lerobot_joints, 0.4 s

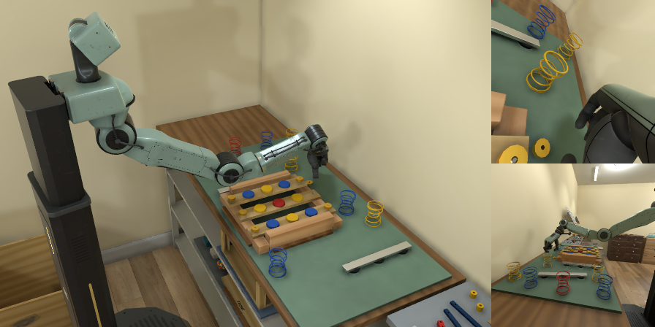R joints 15 53 55 29 -83 -62, 836 -104 67, 11 -10 -99, 69 73 0, 27, tips 22 24 129, 22 88 130, 8 52 89, -13 48 79. Torso joints 544. Camera -312 -1288 1112, 48 71 -52, 83 -56 -1
{"j1.pos": 15.4, "j2.pos": 53.4, "j3.pos": 54.6, "j4.pos": 28.5, "j5.pos": -82.8, "j6.pos": -62.0, "grip.pos": 23, "thumb_x.pos": 21.8, "thumb_y.pos": 24.3, "thumb_z.pos": 128.9, "index_x.pos": 22.1, "index_y.pos": 88.3, "index_z.pos": 130.5, "middle_x.pos": 8.2, "middle_y.pos": 52.3, "middle_z.pos": 89.2, "ring_x.pos": -13.4, "ring_y.pos": 48.4, "ring_z.pos": 79.4, "t1.pos": 544.1}

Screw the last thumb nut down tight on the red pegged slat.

{"j1.pos": 16.6, "j2.pos": 53.6, "j3.pos": 51.1, "j4.pos": 34.4, "j5.pos": -87.0, "j6.pos": -79.4, "grip.pos": 23, "thumb_x.pos": 21.9, "thumb_y.pos": 24.1, "thumb_z.pos": 128.9, "index_x.pos": 21.9, "index_y.pos": 88.1, "index_z.pos": 130.4, "middle_x.pos": 8.2, "middle_y.pos": 52.6, "middle_z.pos": 88.7, "ring_x.pos": -13.4, "ring_y.pos": 48.5, "ring_z.pos": 79.0, "t1.pos": 544.1}
